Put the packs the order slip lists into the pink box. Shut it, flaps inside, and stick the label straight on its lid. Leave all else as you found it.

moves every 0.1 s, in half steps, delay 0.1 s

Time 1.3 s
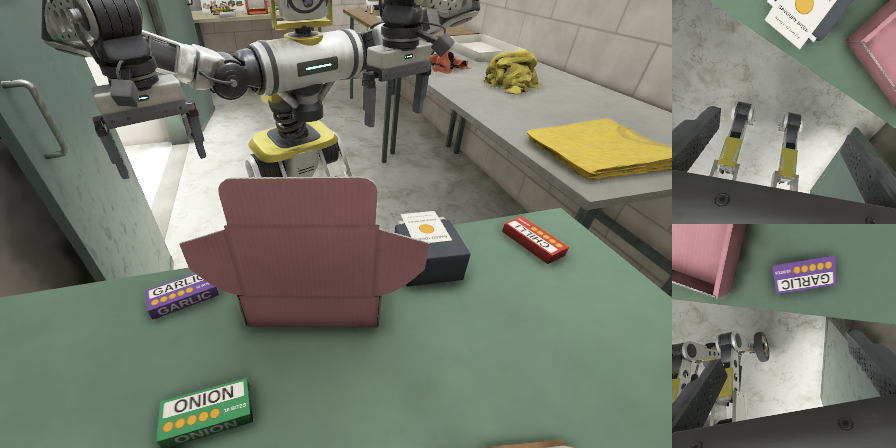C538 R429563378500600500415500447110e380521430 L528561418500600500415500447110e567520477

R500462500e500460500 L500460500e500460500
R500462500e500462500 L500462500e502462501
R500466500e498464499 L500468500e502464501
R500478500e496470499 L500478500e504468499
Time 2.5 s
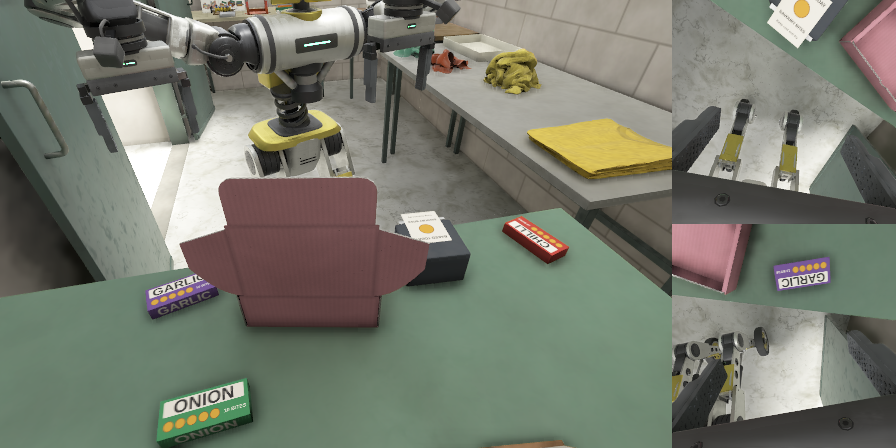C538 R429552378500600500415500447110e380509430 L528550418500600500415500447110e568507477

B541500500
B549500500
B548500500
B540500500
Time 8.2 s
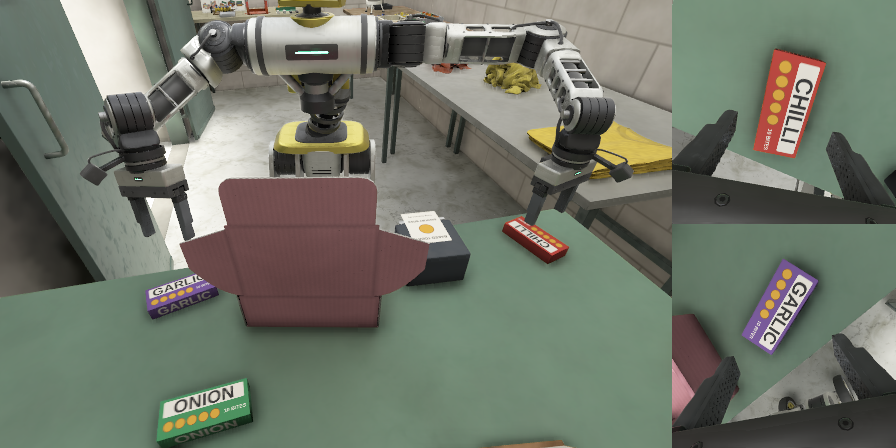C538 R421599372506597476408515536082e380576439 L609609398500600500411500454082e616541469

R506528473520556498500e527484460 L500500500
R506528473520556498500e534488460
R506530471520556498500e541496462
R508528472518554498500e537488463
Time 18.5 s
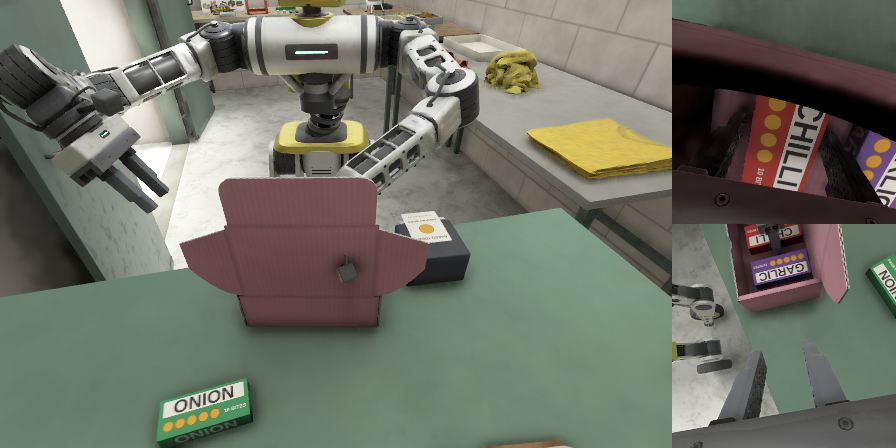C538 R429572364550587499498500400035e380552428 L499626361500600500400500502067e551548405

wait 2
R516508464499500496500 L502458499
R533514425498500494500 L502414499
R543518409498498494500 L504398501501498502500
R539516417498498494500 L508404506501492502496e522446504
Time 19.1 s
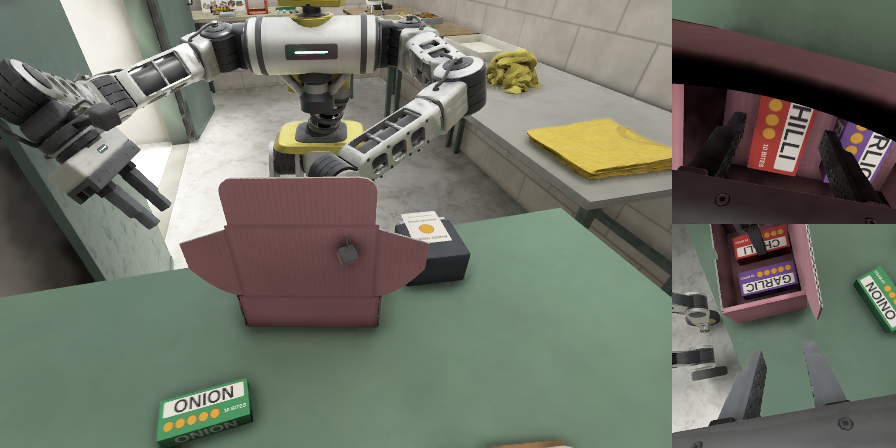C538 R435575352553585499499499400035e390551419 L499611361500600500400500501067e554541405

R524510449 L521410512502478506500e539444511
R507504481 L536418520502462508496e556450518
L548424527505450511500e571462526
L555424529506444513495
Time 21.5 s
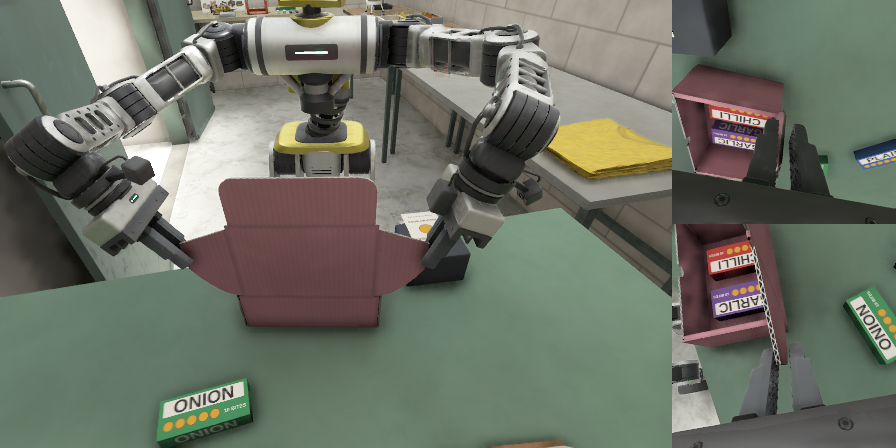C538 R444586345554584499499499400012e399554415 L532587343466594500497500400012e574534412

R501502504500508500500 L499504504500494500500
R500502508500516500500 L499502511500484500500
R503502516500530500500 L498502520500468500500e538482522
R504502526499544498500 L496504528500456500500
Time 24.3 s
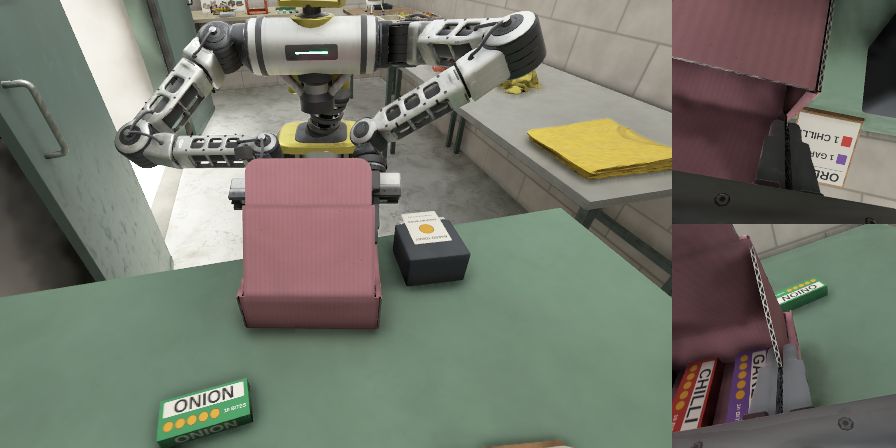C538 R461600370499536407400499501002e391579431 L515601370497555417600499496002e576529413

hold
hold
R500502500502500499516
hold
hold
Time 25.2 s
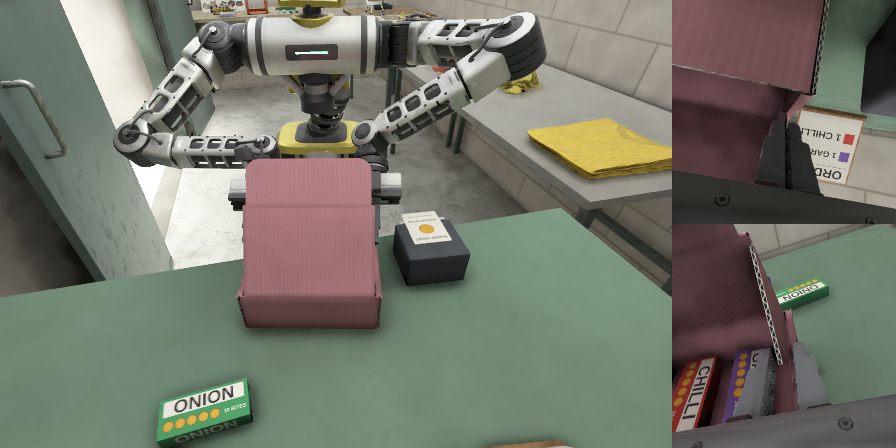C538 R461600371499536407400499500018e389579432 L515601370497555417600499496002e576530413

R451478526504496505500
R446460500510490512506
R462444485516482518500e449424505
R481432479522476523510e462412491
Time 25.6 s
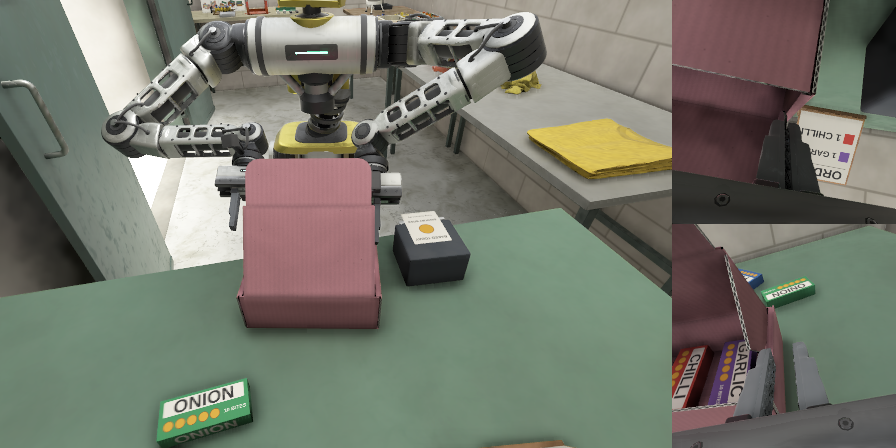C538 R452596377502539408400494496020e380574437 L515601370497555417600499496002e576530413

R489426478525474526500
R489424478525472528506
R489424478525472528500
R491426478525472528505
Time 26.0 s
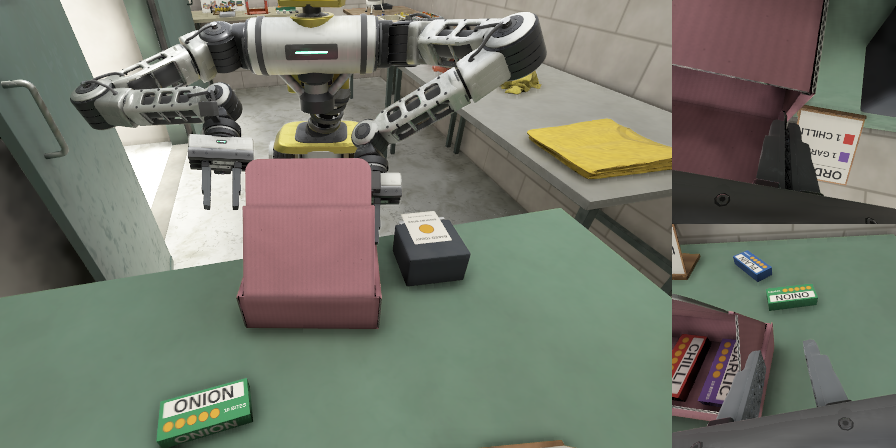C538 R449580373509555417406478475036e374556435 L515601370497555417600498496002e576530413

R491426478525472528500
R490426480525470528506
R492428481527470525500
R503438482526468523506
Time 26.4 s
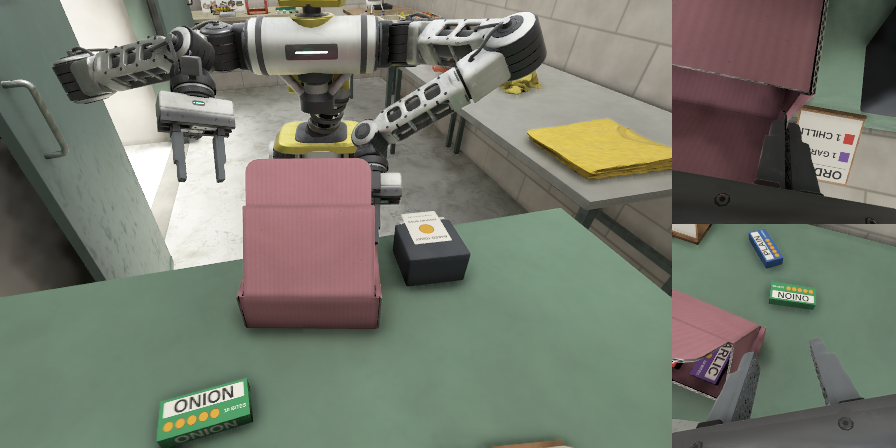C538 R446563368513571431419467451047e375542432 L515601370497555417600498496002e576530413

R521454485524466522500
R542478487520464519505
R564502489521462514500
R579516490521460512506e564486455
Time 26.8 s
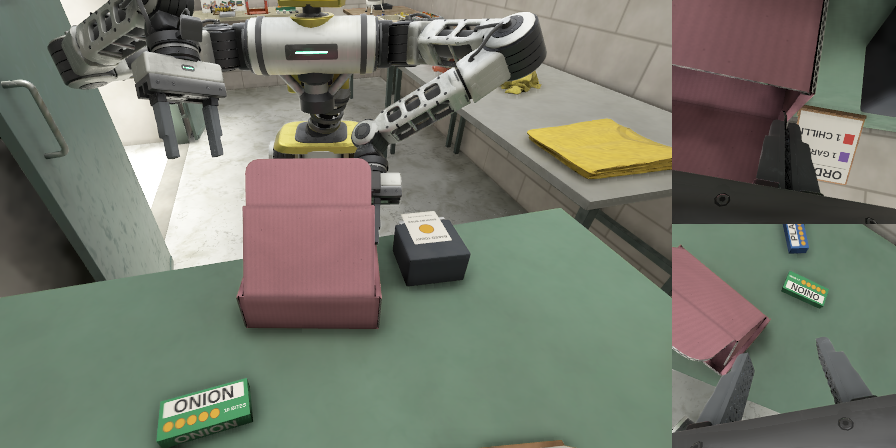C538 R451553364515585449440467427058e383534424 L515601370497555417600498496002e576530413

R585522490520460511500
R585522490519460509505
R586522492521460508500
R584522493521460508506
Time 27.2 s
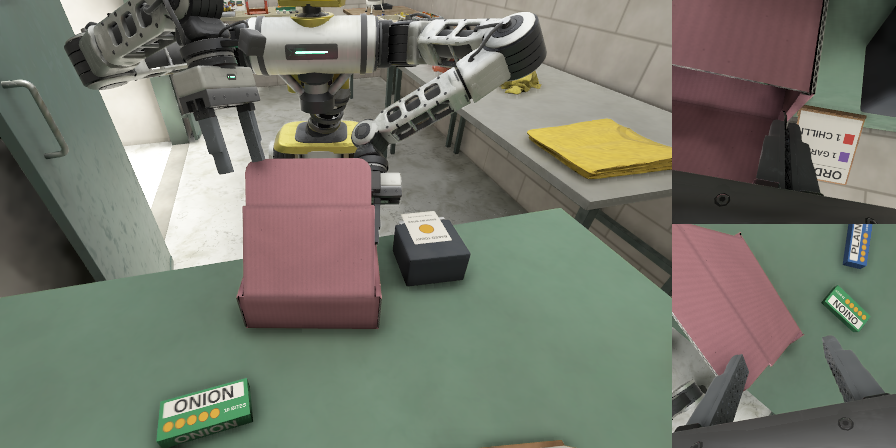C538 R468557362521593468468476408069e399532414 L515601370497555417600498496002e576530413

R584520493519458509500
R564528510517468507500 L499502498
R531542539511486503500
R505558549508498500500
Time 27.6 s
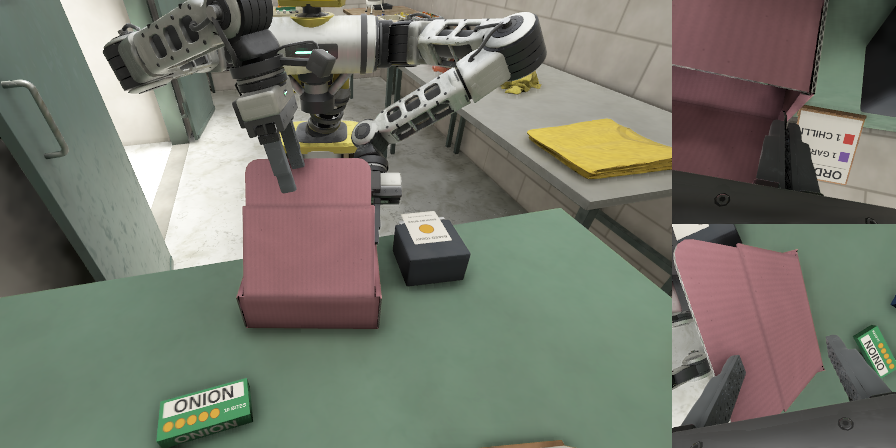C538 R486563364520597491498491400075e418533408 L515601370497555417600498496002e576530413

R498568540506500500500e470534505
R499574523506500500500
R499574504508500500500
R499570490513500500500
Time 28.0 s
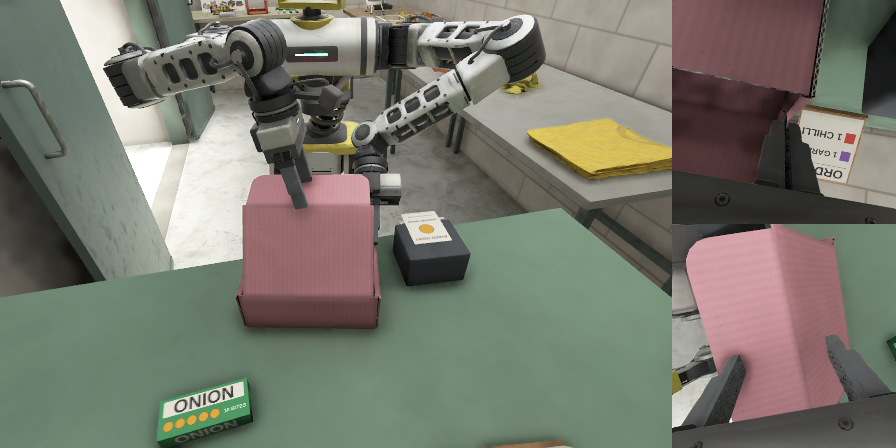C538 R486575370521598494498495400074e414539408 L515602370497554416600499495002e576531413

R497564478515500502500
R497554471519500500500
R499544471521500500500
R498532473519500500500
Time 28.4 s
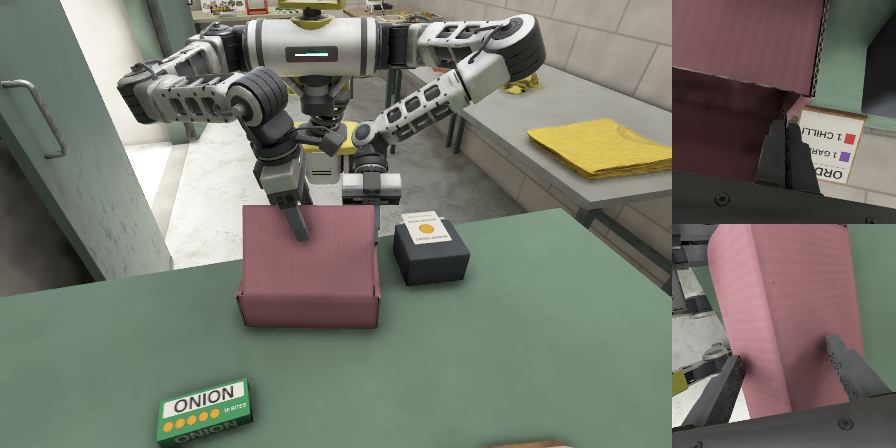C538 R486587367521598506498507400075e419545407 L515602370497555416600499495002e576531413

R498522482515500500500
R498518488508502500500
hold
L500502500502500499516
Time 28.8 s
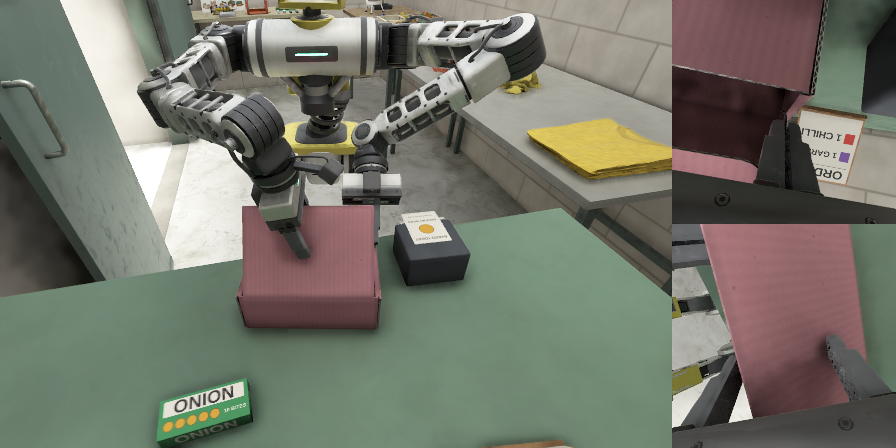C538 R486591363522596517499518402075e426546407 L515601370497555417600499496002e576530413

hold
L505502515508500500500
R497510499498500501500 L511504541519500500500e511478509
R497512499496502501500 L529500546523500499500e541482525
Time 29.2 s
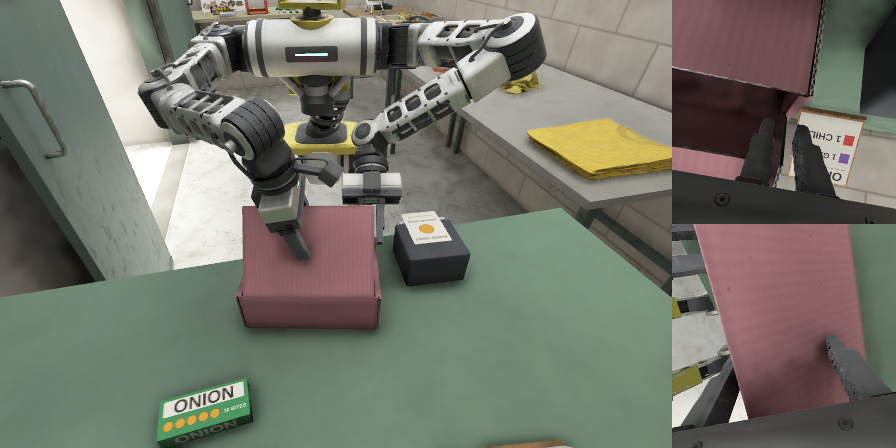C538 R486591363522596517499518402075e426546407 L516602372497559419600499495018e578528414

R498512501496502501500 L554494525523500499500e576498550
R498514501492502500500 L561496515522504489500e573510553
R499516503488500502500 L543502522518512471500e535504527
R498520507484500501500 L522508531517520459503
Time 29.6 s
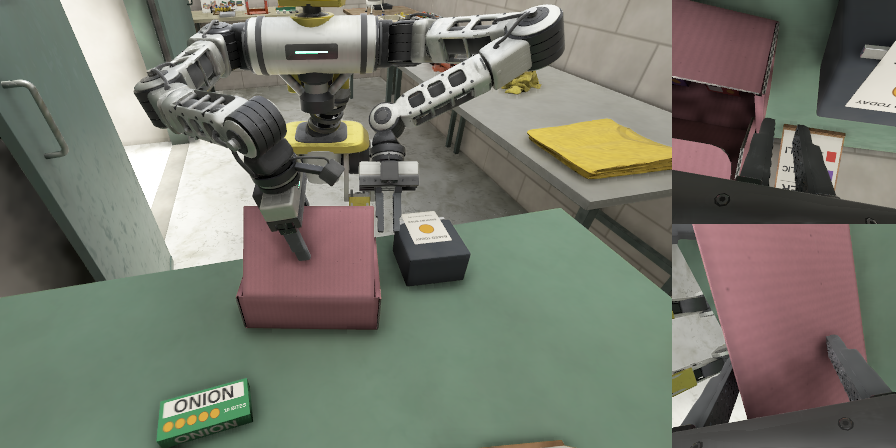C538 R486592363521597513498514401075e424547407 L525601378498570428600496494018e589529422

R496524508479500500500 L518508532518522457500
R496526508475502499500 L520508531520520456504e477482486
R496528508475502501500 L521510533519520454500e476490482
R496528508475500501500 L519510534517520455506e473492479
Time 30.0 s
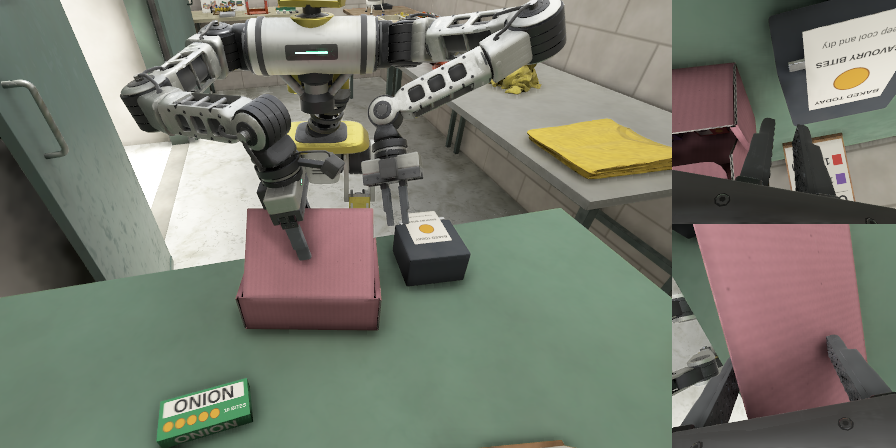C538 R486595365521598497498497400075e416549408 L530602385511577438592468477018e587525421

R498526507477500501500 L521508533518520457500e464488480
R498526507479500500500 L521508533520520456500e464494480
R497524505479500500500 L520506531520522456500e473508481
R497520503485500500500 L520506531518522457503
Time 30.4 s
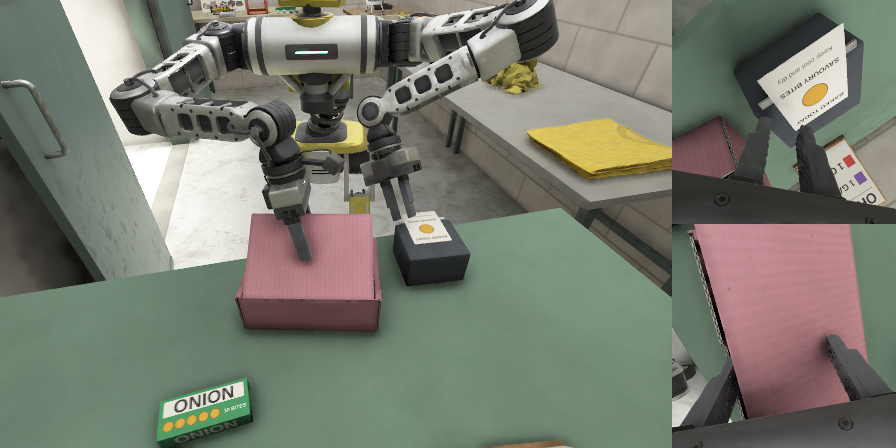C538 R486600367521595477498477403076e409551410 L535604393531579446568443455024e579525416

L522504531518520457500
L520504531517520455500
L520504531517520455500
L520504531518520457503
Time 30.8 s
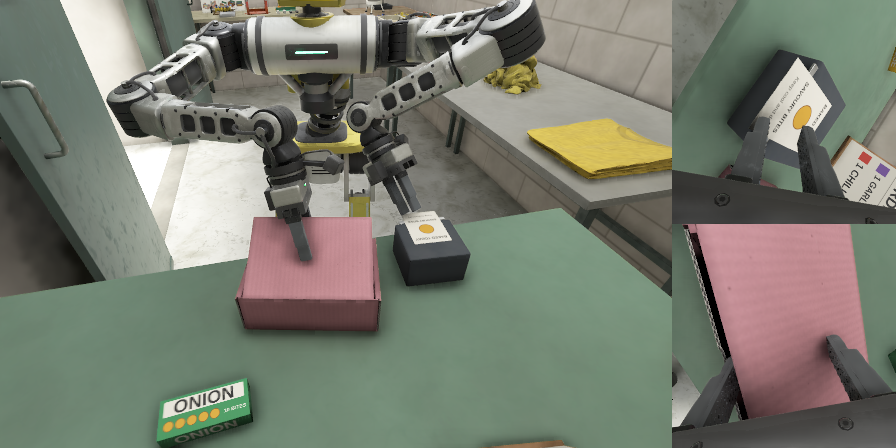C538 R486602368521594472498472404076e408552411 L539605399546574450542433440027e572524412

L520504530520520456500
L515502522515516466500
L507502510507508483500
hold
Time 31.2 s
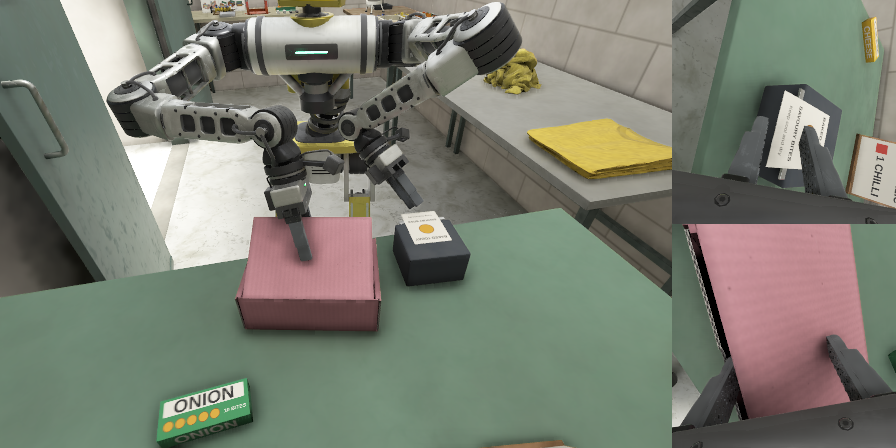C538 R486602368521594472498472404076e408552411 L543606406560564451512433427030e561526408

hold
hold
R498506501513500500506
R499506504525502501525 L501504496499500503497
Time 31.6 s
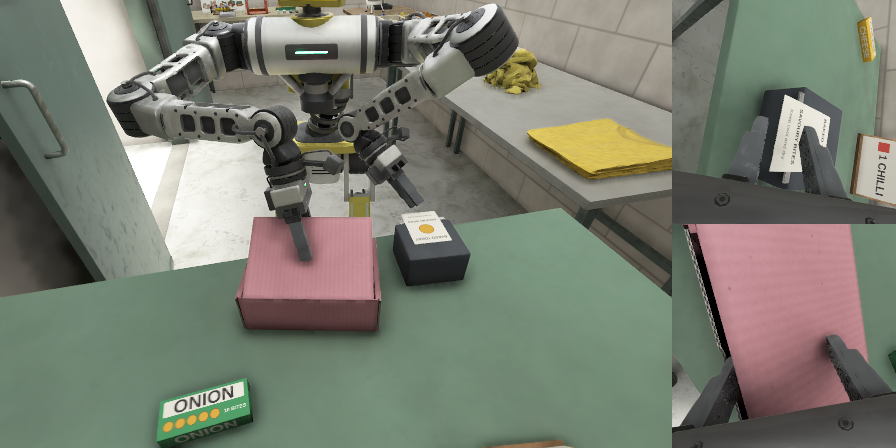C538 R486602368521594472498472404076e408552411 L543606406560563451510433426030e560526408

R500508513532502501500 L504520480
R498512521532500501500 L506532465500500500500
R498518520525500501500 L504522465
R500524513516500499500 L501504477
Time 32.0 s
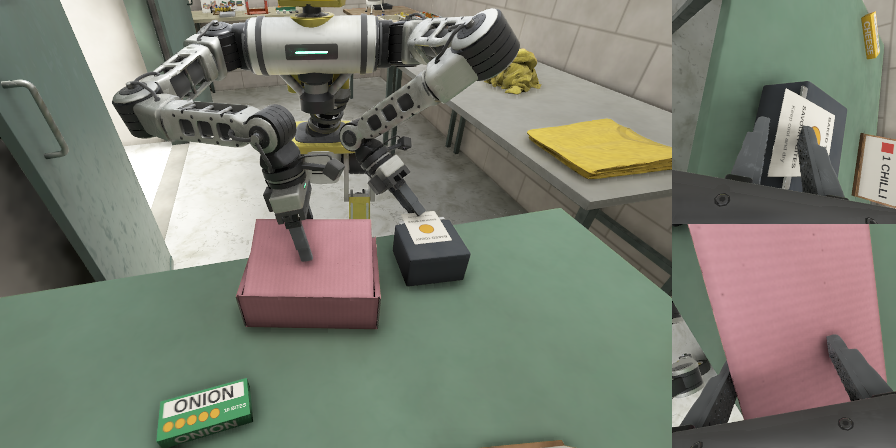C538 R486602370521597490498490401077e411552410 L544610401560563451510433426027e561528408

R499524504510502499500 L501486489
R499520503 L501476496500500500473
R498518501500500500500 L501476497
R498518501 L501482496
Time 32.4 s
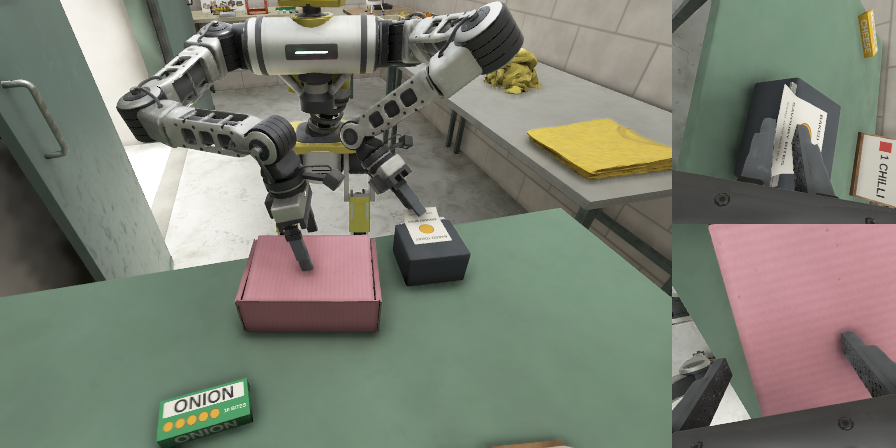C538 R487606372521598495498495400101e412554410 L544607399560563451510433427003e562526409

R497514499 L500492500
R497504499 L500490500
R499490498 L500486500e499484504
R499476498500502500496 L500478500
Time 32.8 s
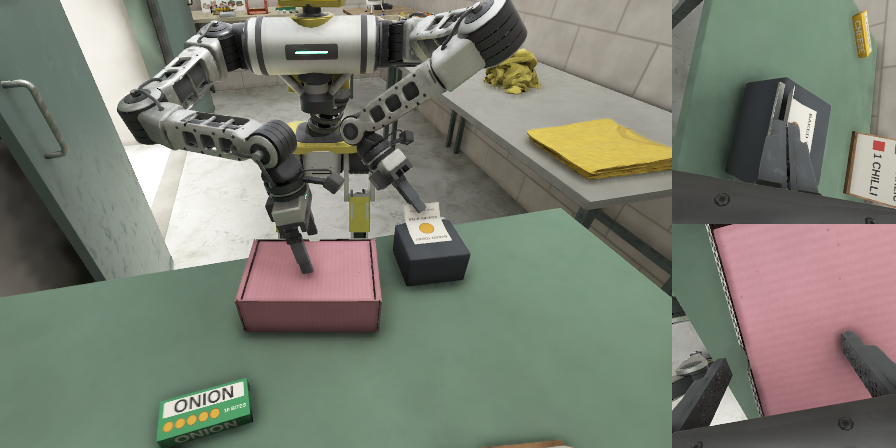C538 R486607372521598495498495400101e412555410 L544604399560563451510433427000e563523409

R499462496 L501456496
R496460495500500500487 L502438487
R481474485501500491500e478490505 L498434480
R466490477501500483487e458502513 L487442477
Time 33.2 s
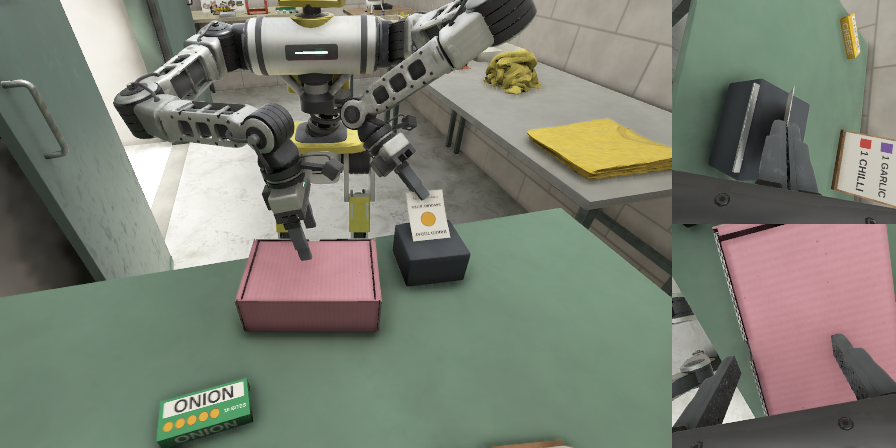C538 R486600371522597494498495400084e412552410 L544594397560563451510433426000e566516413

R456498474502500479500 L460460466500504500500
R458498473502498479488 L436480457500506500500
R458498473502498479500 L421492453500506500500
R458498473501500477487 L416498451500506500500
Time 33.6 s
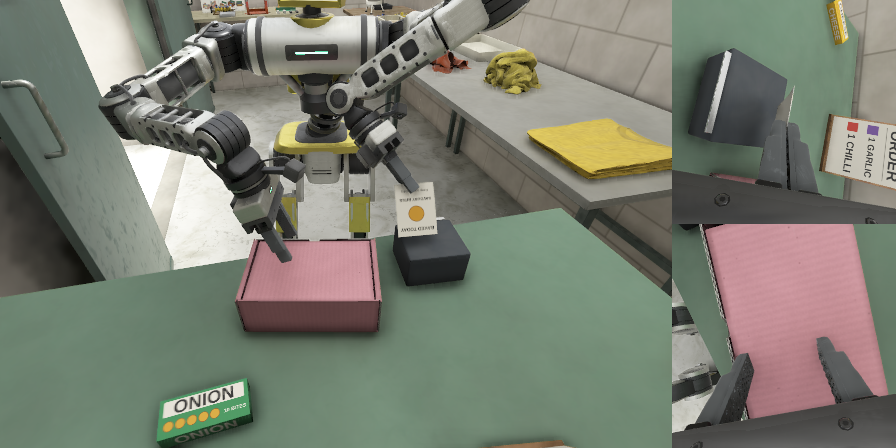C538 R477599365537593496498496400059e403554413 L534586389559563449508433426000e563511414

R456498474501500477500 L413498449500508500500
R458498473500500479488 L413498449500508500500
R458498473500500479500 L414498451500508500500
R458496473502500479487 L414498451498508501500
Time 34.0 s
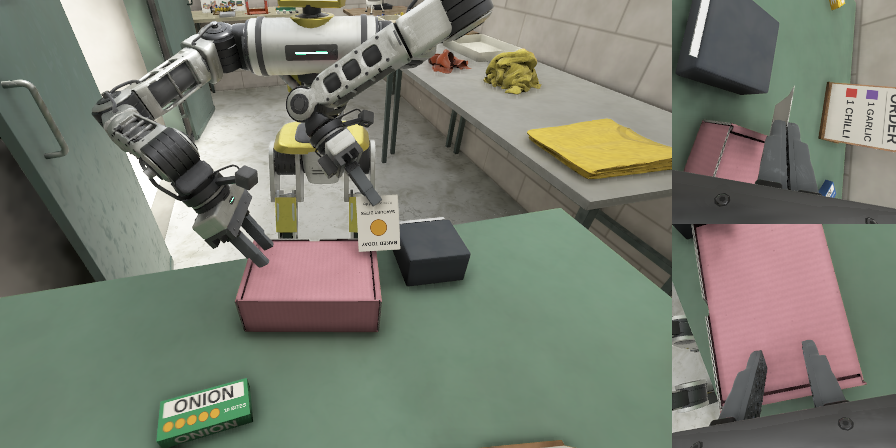C538 R467598359553584497497498400034e394559418 L513586377556563447504434425000e544514409

R456496474502500479500 L416498451498508501500e430512497
R459496475502500479488 L415498449500508500500
R457496476502500479500 L415498449500508500500
R459498477500498481500 L421498453498508501500
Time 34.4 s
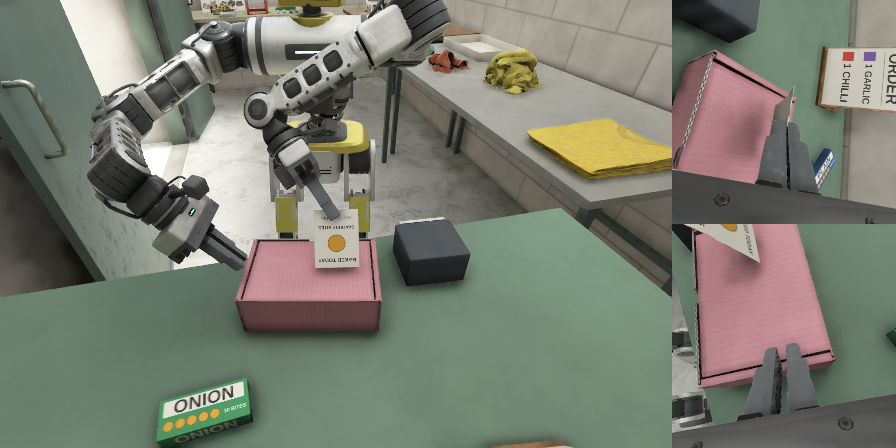C538 R457597353567575498497500400007e392561421 L494585366553563444500434425000e528518409

R476498484500500487500 L451498471498506501500
L482500491
R502500499500500500500
R500500500 L502500499
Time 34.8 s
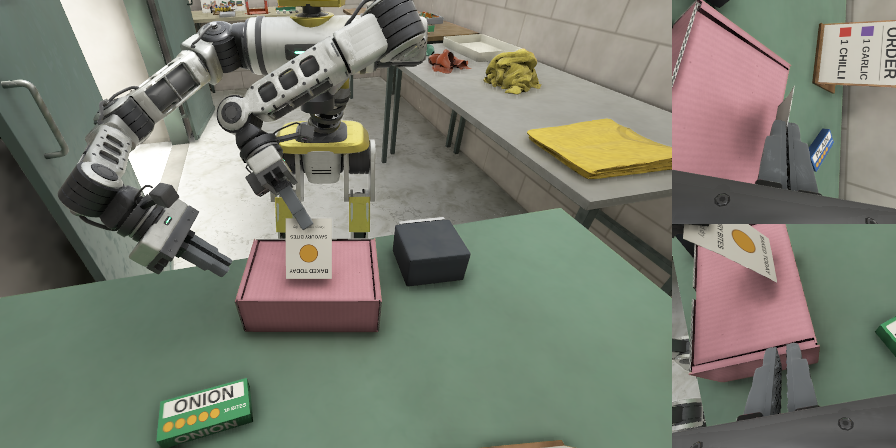C538 R454597351571571498497500400007e392562421 L488585363552563442498433426000e523520409

hold
hold
L502500499
hold
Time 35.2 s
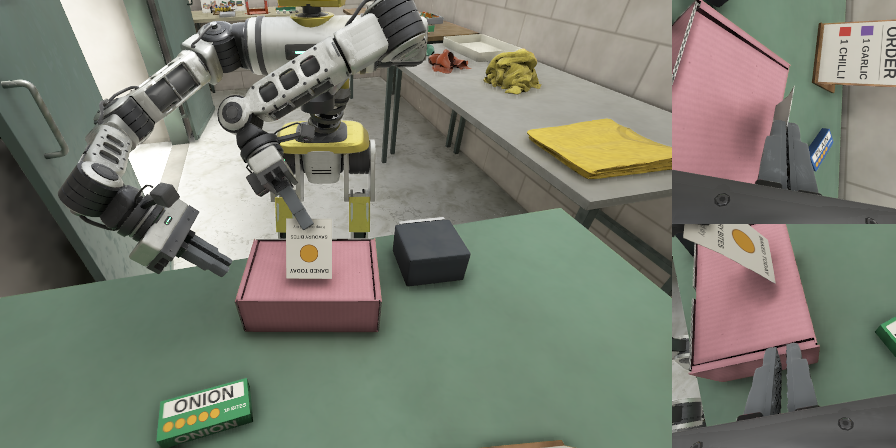C538 R454597351571571498497500400007e392562421 L488585362552563442498433426000e523520409

L502500499
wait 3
R520500492500498500500 L499518496
R543500483 L497536497500498500500
R556500485500498500500 L499538504
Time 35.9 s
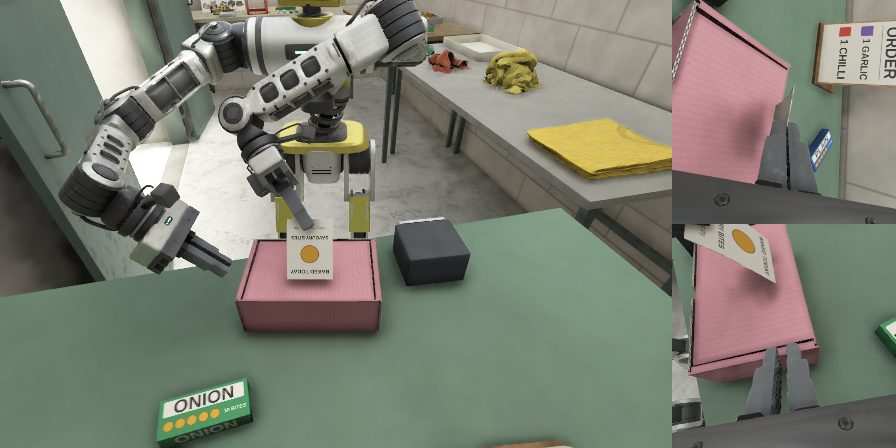C538 R455597351571571498498500400007e394562420 L488586362552563442498433426000e523521409

R559500494e528494483 L498530513
R561500500 L500524519500500500500
R563502499 L500524519
R570508501 L501530516
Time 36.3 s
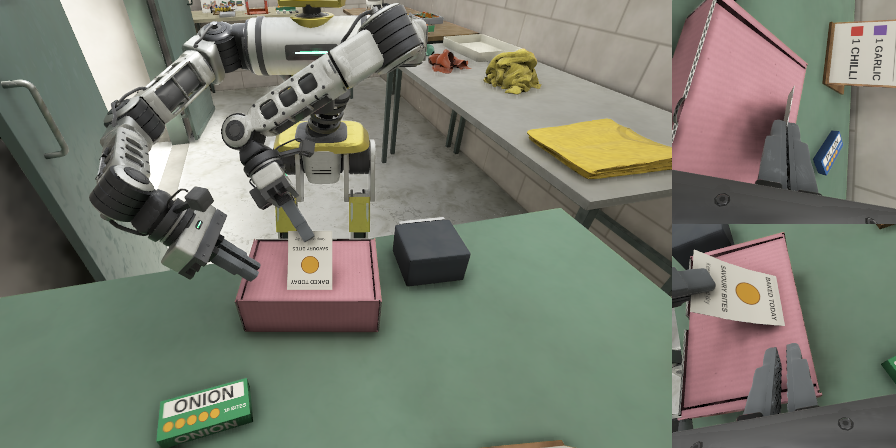C538 R468597349571571499499500400007e401561416 L488593364552563442499433426000e522525409

R575512506 L501536516
R572520509 L500532513
R562528510 L500524506
R546536507 L499512503
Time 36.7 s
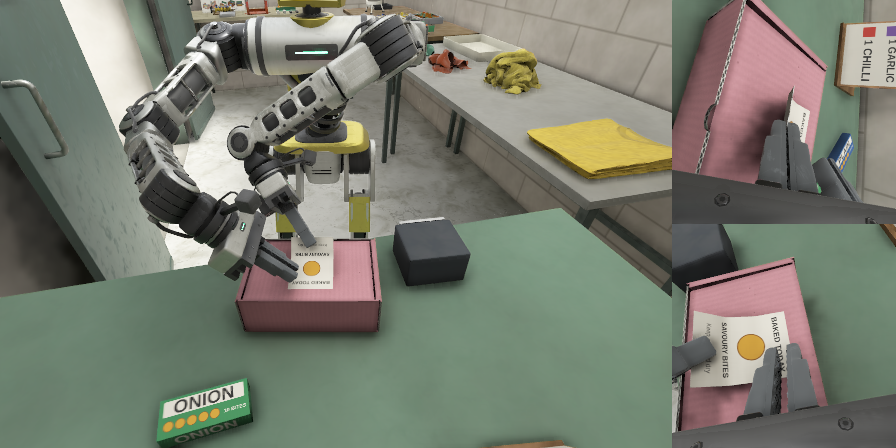C538 R483600350571571499499500400007e409563413 L488600368552563443499433426000e521529408

R530536503 L500504500500500500512
R515524502 L500500500
hold
hold
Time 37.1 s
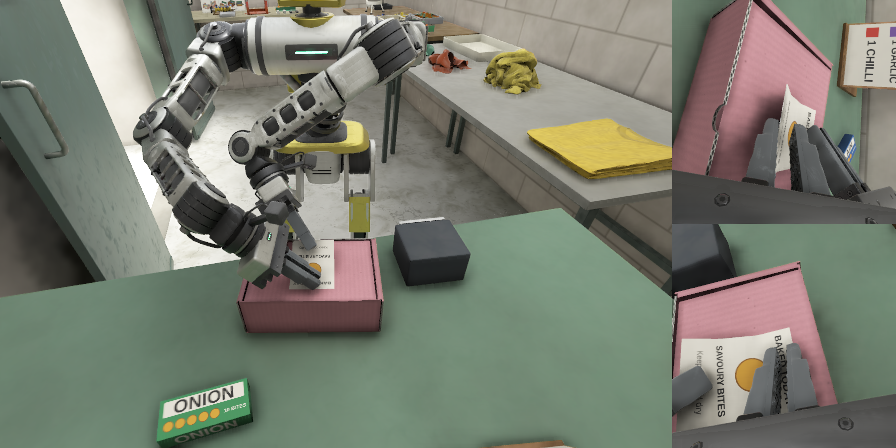C538 R491605351571570498498499400007e414566413 L488602368553563442499433426012e520530408

L498500501501500502503
hold
L502496506500500500504
L502486527
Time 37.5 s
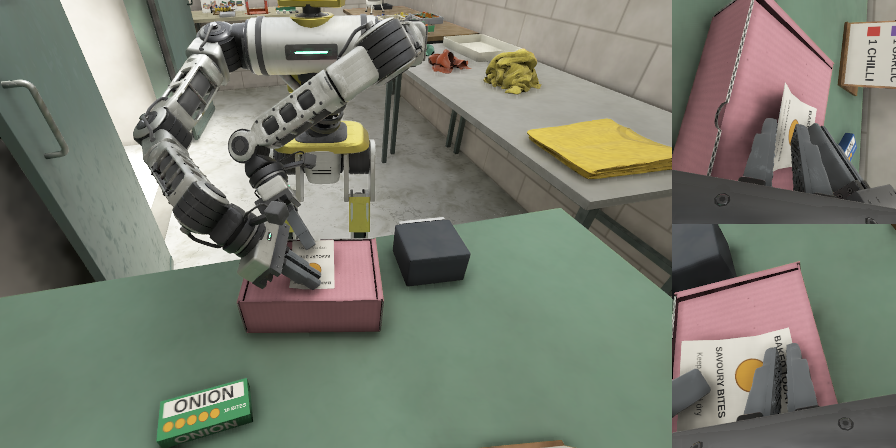C538 R491605351571570498498499400007e414566413 L488602368552563443500433426015e520530408

L505476542502500499507
L527474540504500499500
R499512503 L551478530506498500509
R493502511 L573480519508498500500
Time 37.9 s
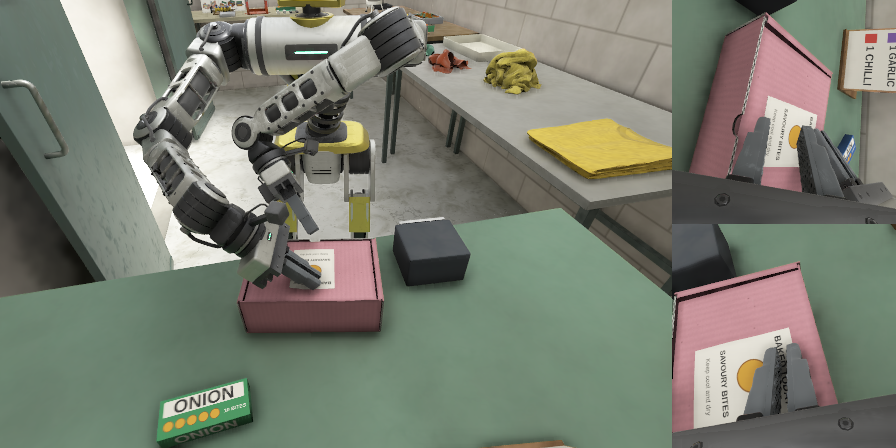C538 R491605351571570498498499400007e414566413 L491597377552564443499434425035e526523408

R488494523 L583482512510500499509
R488494543e454498512 L587482511510500499500
R494500556 L587482511510500499509
R498514542 L587482511510500499500
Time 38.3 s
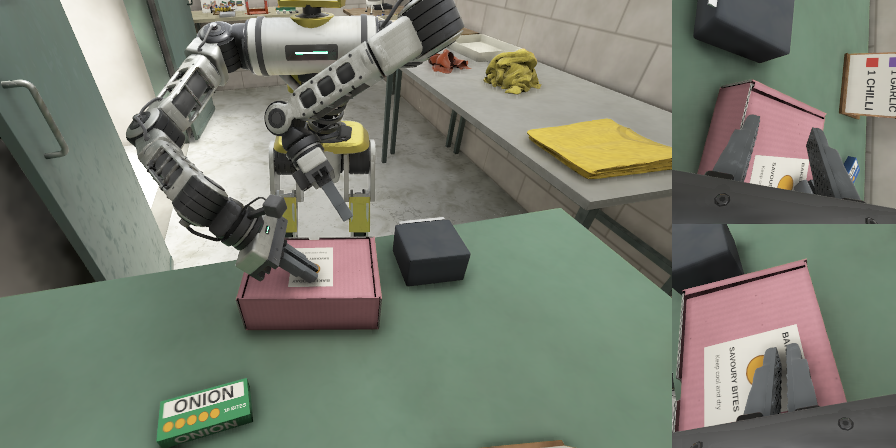C538 R489604356571571499499500400007e408567415 L507593379552567447499439421044e540518408

R499522517 L589482510511498501509
R500506506 L589482510511498501500
R499496511 L589484510512500498509e583476533
R499494532 L589484510512500498500
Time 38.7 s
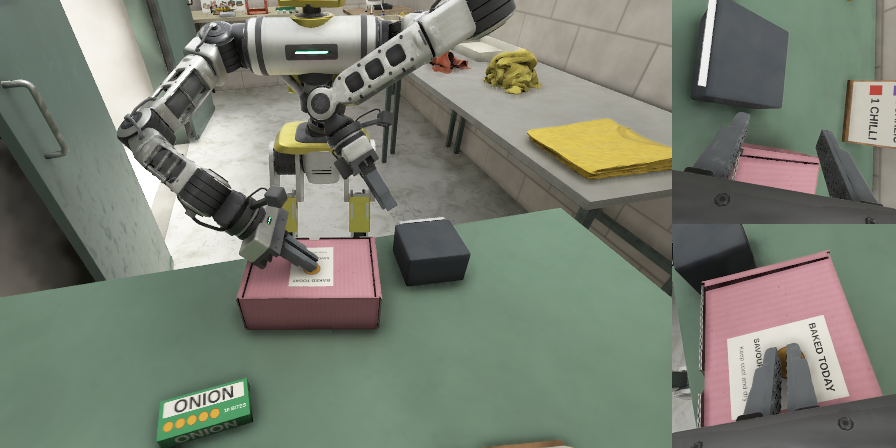C538 R489605361571570498498499400008e403568417 L529589382552572454499446416071e564512414

R501498552 L588482513510500499509
R502514539 L588482513510498499500
R498520515 L583482510510498499500
R494494502 L550490505506500500500
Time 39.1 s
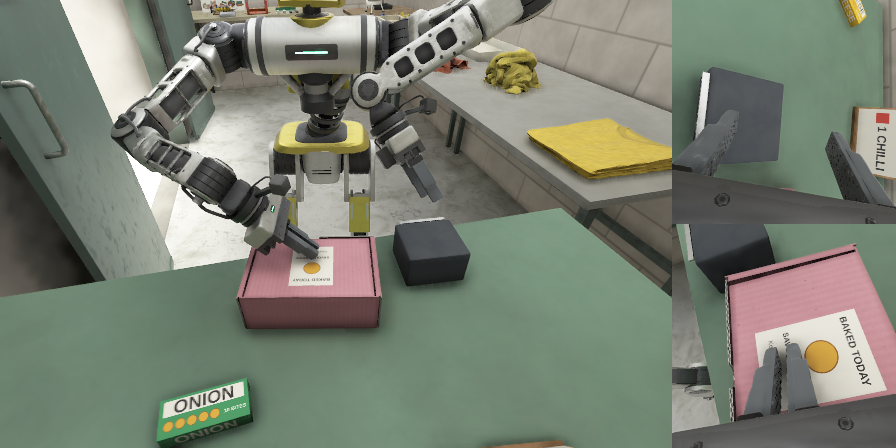C538 R489606369571571498498499400007e398569420 L545585384552575459499452412080e578510421

R486470502503498503506 L517498501
R477446501
R466442504500500500524
R445448511e453472519
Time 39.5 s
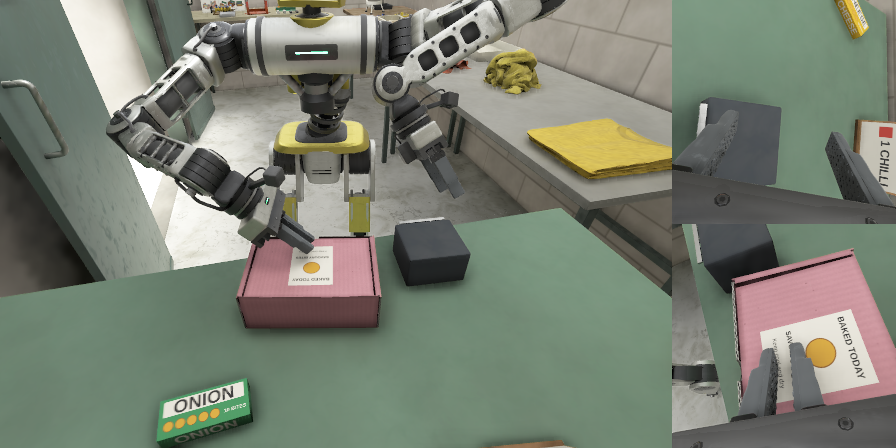C538 R486600369570571499499500400013e396567420 L552584385552576461499455411080e585510426

R424454517500500500522e441472531
R414456520
R414456518500500500522
R414456518
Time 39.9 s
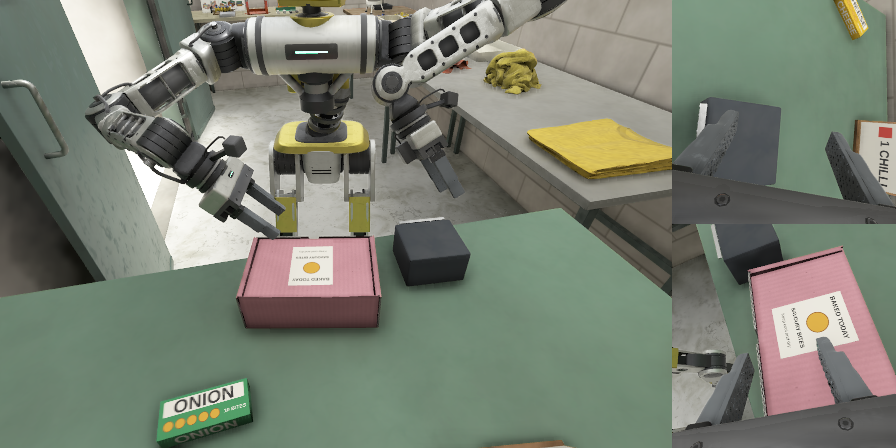C538 R471589373570571499499500400058e385561426 L552584385552576461499455411080e585510426

R420460519
R450476513
hold
hold
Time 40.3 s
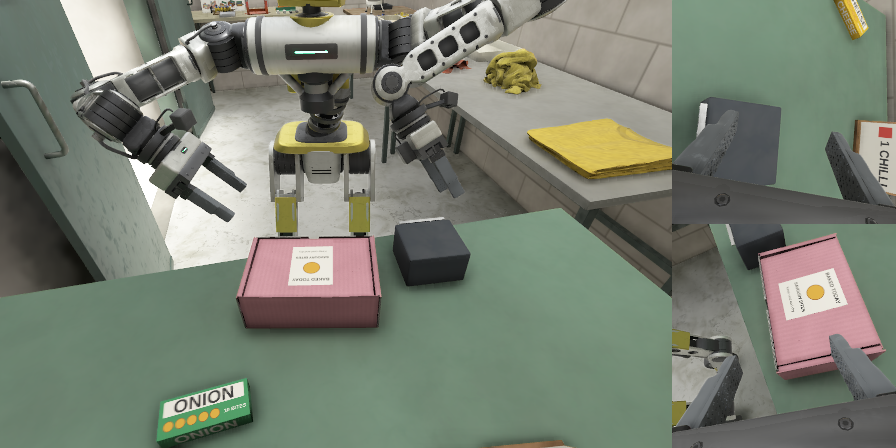C538 R455581376570571498498500400080e375557434 L552584385552576461499455411080e585510426

hold
hold
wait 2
L498500501
hold
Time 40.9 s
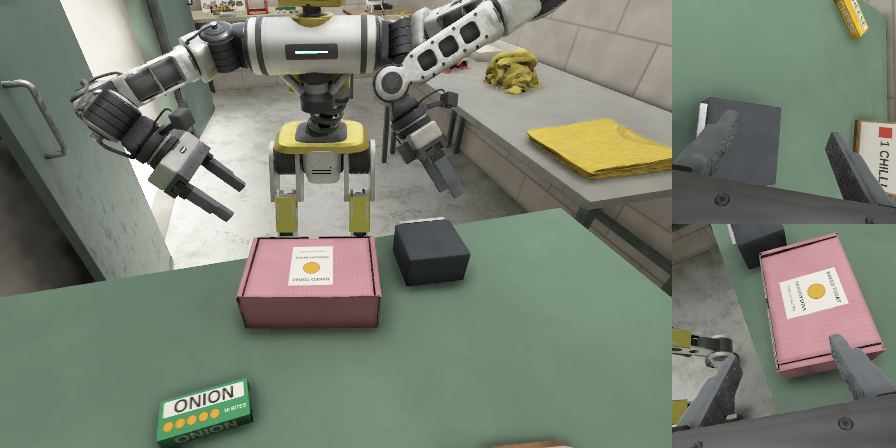C538 R456581376570571499499500400080e375557434 L552584385552576461499455411080e585510426

hold
hold
hold
hold
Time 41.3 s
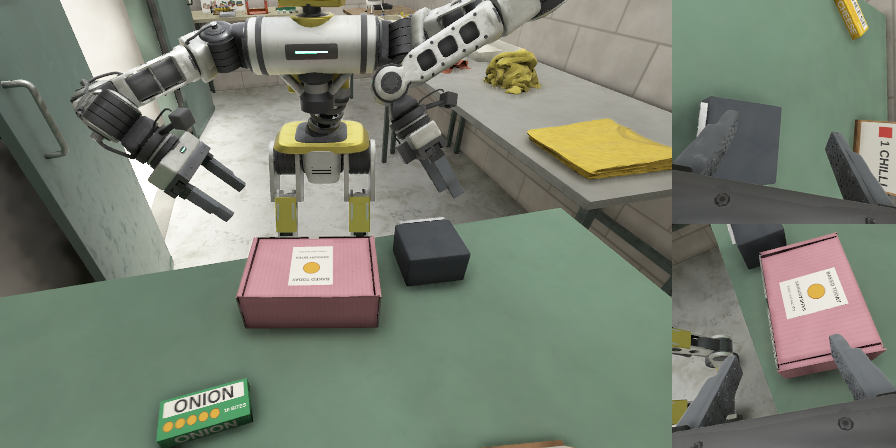C538 R456581376570571499499500400080e375557434 L552584385552576461499455411080e584510426

hold
hold
hold
hold
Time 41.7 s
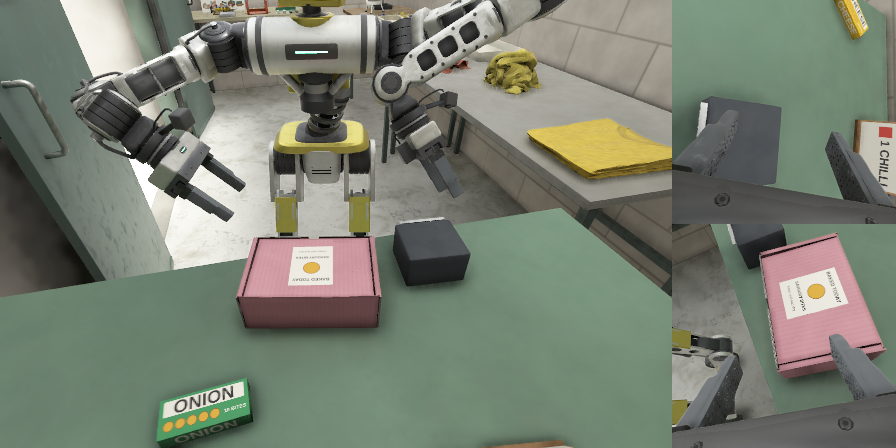C538 R456581376570571499499500400080e375557434 L552584385552576461499455411080e584510426

done
